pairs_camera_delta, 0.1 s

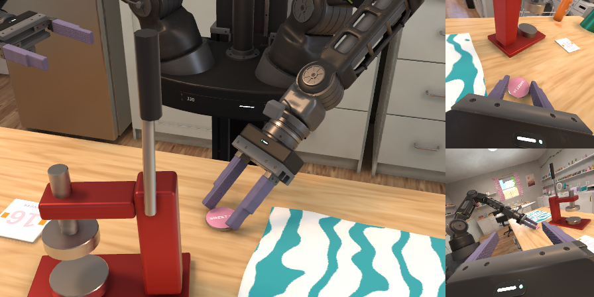R -294 -186 980, 87 33 -38, -50 53 -69, 110. L 0 102 855, -62 78 -5, -60 -43 67, 53. Camera 567, 0 -84 -54

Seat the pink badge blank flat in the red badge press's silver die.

R: position x=+0 y=+0 z=+0 rotation rx=-0.1 ry=+0.0 rz=+0.0 | L: position x=-7 y=-15 z=-13 rotation rx=-0.1 ry=-0.6 rz=-0.4 grip=-10
